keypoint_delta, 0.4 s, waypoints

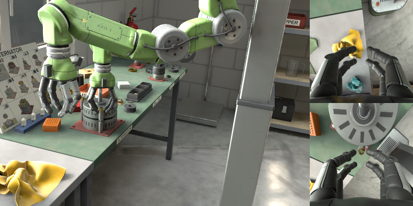R -165 498 1206, 0 100 0, 96 0 28, 23, tips 18 -19 146, 18 20 147, -18 19 147, -18 -19 147. L -235 373 877, 0 100 0, 88 0 -47, 23, tips 18 20 147, 18 -20 147, -18 -19 147, -18 19 147. Base. Camera 614, 3 36 93, 100 -8 0

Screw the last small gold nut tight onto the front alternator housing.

R512501510527499476473499523t500500500i500500500m500500500r500500500 L500500500504500498496500502t500500500i500500500m500500500r500500500 B500500500
